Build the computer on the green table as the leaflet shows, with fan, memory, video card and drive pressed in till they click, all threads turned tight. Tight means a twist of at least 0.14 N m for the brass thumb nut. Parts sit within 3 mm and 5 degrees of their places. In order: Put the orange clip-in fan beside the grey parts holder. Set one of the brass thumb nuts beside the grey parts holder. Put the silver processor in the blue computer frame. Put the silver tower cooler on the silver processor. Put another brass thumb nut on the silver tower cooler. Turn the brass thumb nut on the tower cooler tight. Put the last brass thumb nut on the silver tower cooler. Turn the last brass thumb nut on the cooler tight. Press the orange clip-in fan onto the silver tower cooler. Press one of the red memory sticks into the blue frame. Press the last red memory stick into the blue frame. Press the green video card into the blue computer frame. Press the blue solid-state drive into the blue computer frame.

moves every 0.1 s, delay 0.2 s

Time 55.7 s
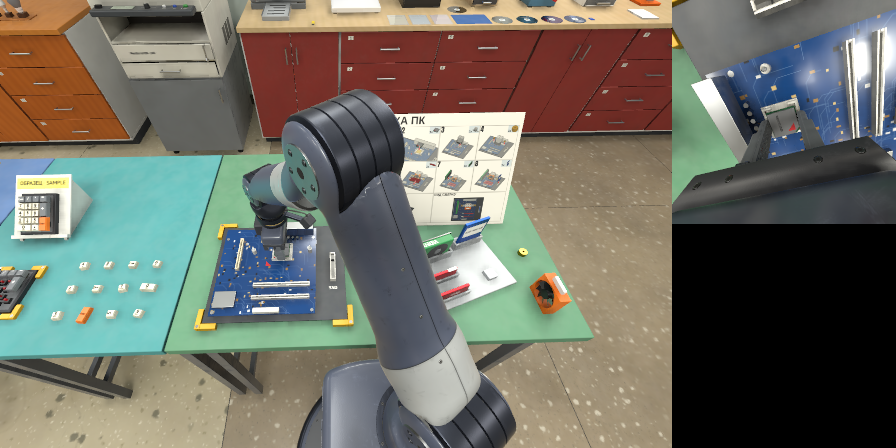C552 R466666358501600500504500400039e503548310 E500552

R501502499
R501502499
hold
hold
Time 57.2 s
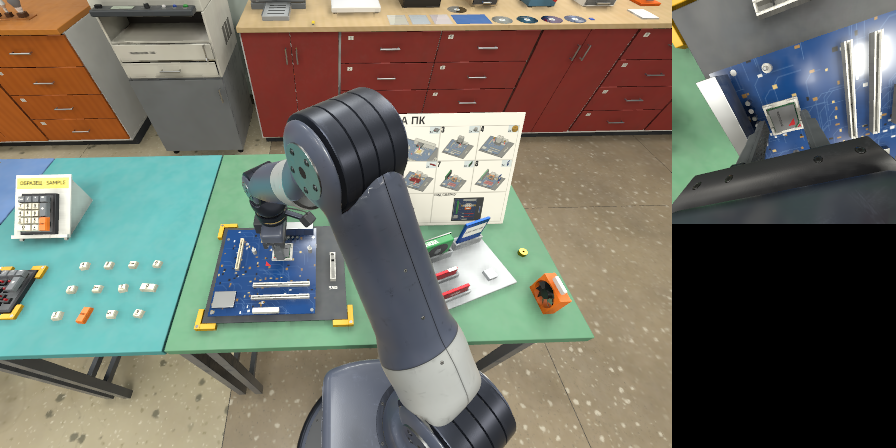C552 R466663358500600501505501400050e504546309 E500552

R505488521509486503500
R505489521510486503500
R505489521510486503500
R504490521511486502500
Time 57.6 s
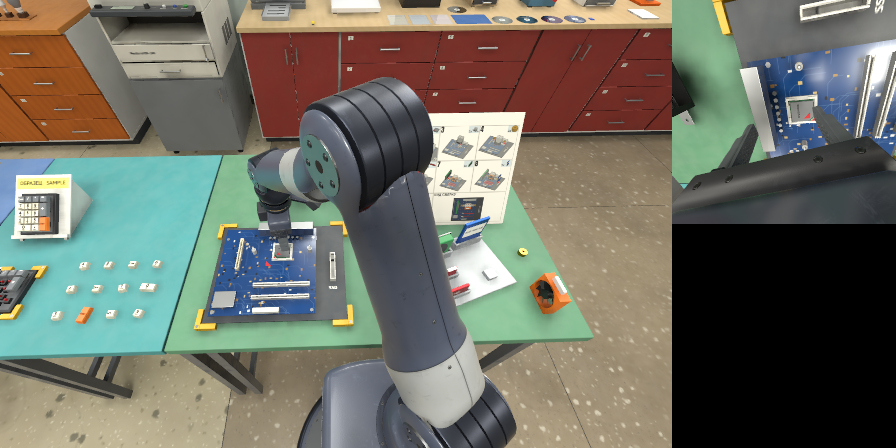C552 R467656366495599511522512403086e508543307 E500552

R504490521511486502500
R505489522511486501500
R506489522511486500500
R505490522511486499500
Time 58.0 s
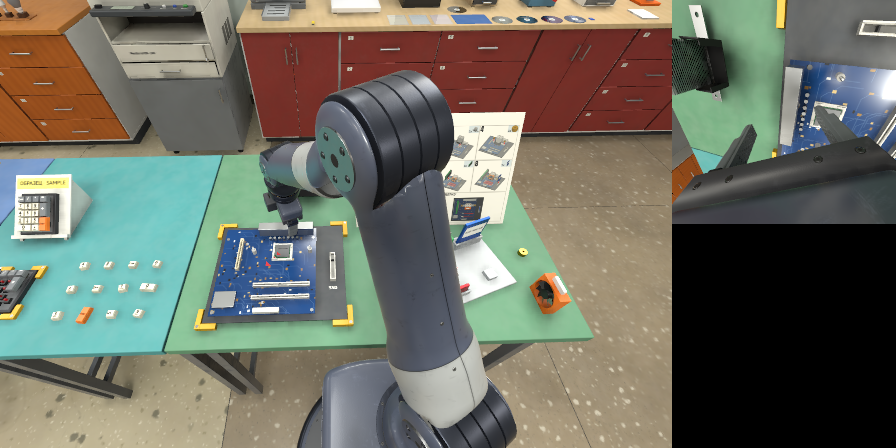C552 R469652376487596525542528414086e512541306 E500552

R505490521510486497500
R506490522510486496500
R507491523509486495500
R507491522509486493500
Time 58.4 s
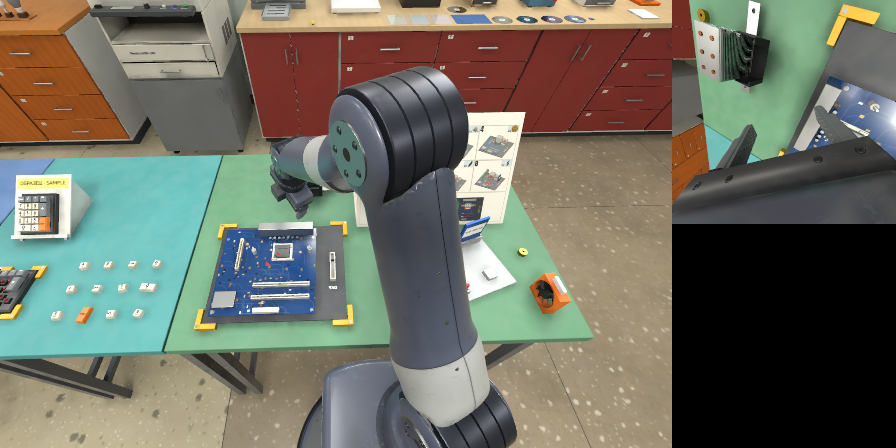C552 R471648386482591537560539430086e514541307 E500552

R506491522508486492500
R507492522507487492500
R508493522506487491500
R507493522506487489500
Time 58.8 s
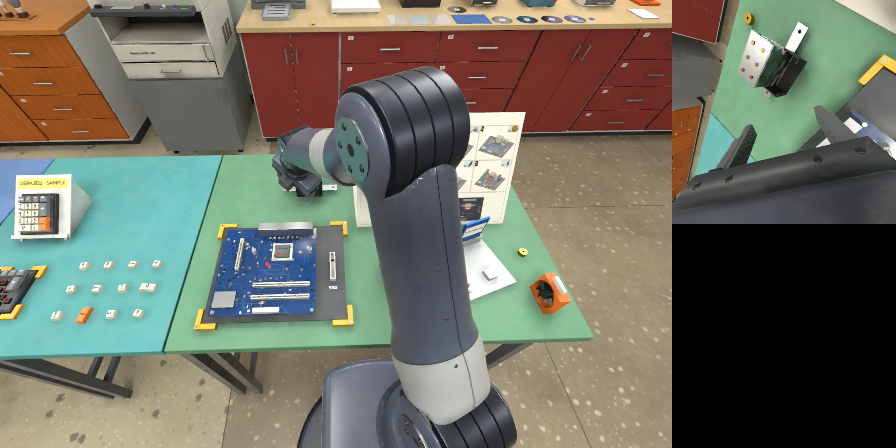C552 R473644396482588545577541451086e515542309 E500552

R507493521505488488500
R508494521504488488500
R508494521504488488500
R507494521504488488500
